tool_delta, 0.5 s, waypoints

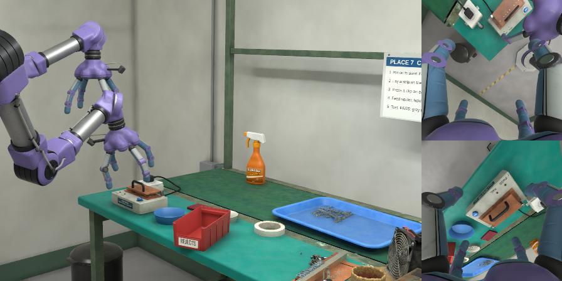R -286 479 1892, 21 96 19, 72 -28 64, 165, tips 0 -93 180, 100 0 174, 0 92 180, -101 0 174. L -438 258 2026, 0 100 0, 66 0 -75, 195, tips 0 110 179, 110 0 179, 0 -110 179, -110 0 179. Camera 616, 0 19 98, 100 -1 0

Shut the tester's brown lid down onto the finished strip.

R488495472498499501531t500481499i510500505m500518499r491500505 L500500500500500500500
